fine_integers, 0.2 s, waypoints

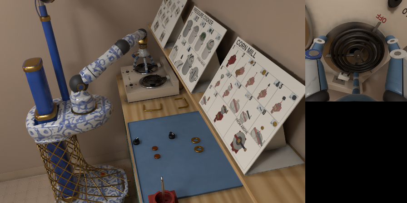R 505 392 100, -1 0 -100, -1 100 0, 142, tips 0 -81 146, 71 42 146, -70 41 147. Base. Camera 264 -1654 1034, 11 85 -52, 98 -18 -8
50460,39202,9959,149,-31315,18,14210,0,-8144,14629,7134,4165,14633,-6983,4063,14702,0,0,0

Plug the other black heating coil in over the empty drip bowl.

50612,39361,9927,148,-31323,14,14210,0,-8165,14635,7120,4140,14665,-7083,4063,14602,1,0,-3
